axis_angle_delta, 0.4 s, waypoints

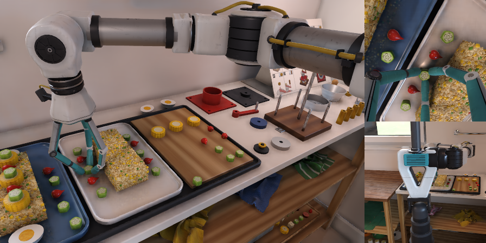R 598 -29 26, -1 -10 -99, -12 -99 11, 17, tips 0 -16 199, 12 6 199, -12 7 199. Camera 112 162 458, 61 -60 -51, -66 -75 9

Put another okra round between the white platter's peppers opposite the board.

position: 0.0 0.0 0.0; gripper: 2.0; thumb: 0.0 -0.2 0.0; index: 0.1 0.1 0.0; middle: -0.1 0.1 0.0
